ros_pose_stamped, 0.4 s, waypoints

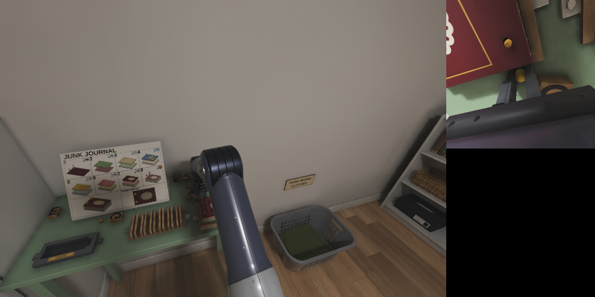R 634 -29 12, 1 0 -100, 13 99 0, 17. Base. Camera 24 118 697, 78 -33 -53, -39 -92 0
pose: {position: {x: 0.6338, y: -0.0286, z: 0.0121}, orientation: {x: 0.063, y: 0.998, z: 0.000, w: 0.004}}
gripper: {position: 0.0166}
base: {forward: 0.0000, left: 0.0000, turn_left: 0.000}

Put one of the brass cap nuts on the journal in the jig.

pose: {position: {x: 0.6338, y: -0.0281, z: 0.0258}, orientation: {x: 0.033, y: 0.999, z: 0.001, w: 0.003}}
gripper: {position: 0.0000}
base: {forward: 0.0003, left: -0.0005, turn_left: 0.000}
